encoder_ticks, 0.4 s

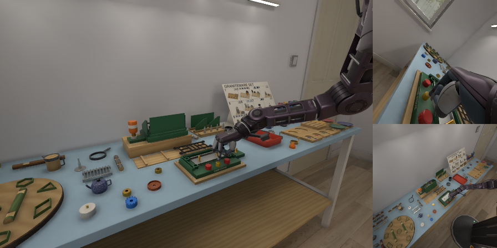R joints -3 35 -20 90 84 -34 -65, 411 -151 50, 23 26 -94, 62 71 34, 0, tips 18 37 67, 15 39 104, 5 37 62, -8 34 55, -19 32 51. Torso joints 802. Base. Camera 175 391 355, 55 -79 -29, -82 -57 -1
2008,2446,1817,3075,3002,1662,1309,0,18,37,67,15,39,104,5,37,62,-8,34,55,-19,32,51,802,0,0,2048

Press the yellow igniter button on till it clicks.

2004,2464,1812,3107,2967,1655,1362,0,18,37,67,14,42,105,5,37,62,-8,34,55,-19,32,51,802,0,0,2048
